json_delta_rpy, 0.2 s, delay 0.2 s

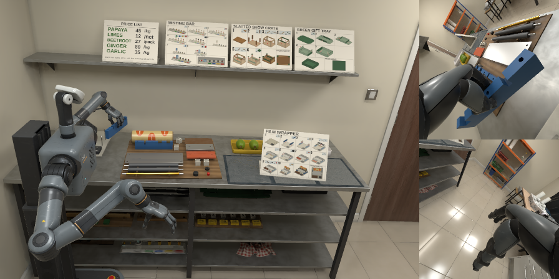R 490 -302 187, 0 0 -100, 100 -1 0, 96, tips 17 -13 122, 29 106 123, 6 107 125, -18 107 121. L 99 739 183, 8 22 -97, -95 31 0, 18, tips 17 -29 124, 25 -63 125, 6 -63 124, -14 -63 121. Base. Camera 604 -1411 1131, 6 90 -43, 100 -4 6

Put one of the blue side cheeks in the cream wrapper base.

{"left": {"position": {"x": -33.9, "y": 35.0, "z": 0.1}, "rotation": {"roll": 0.2, "pitch": -0.1, "yaw": 5.8}, "grip": 0.03}}
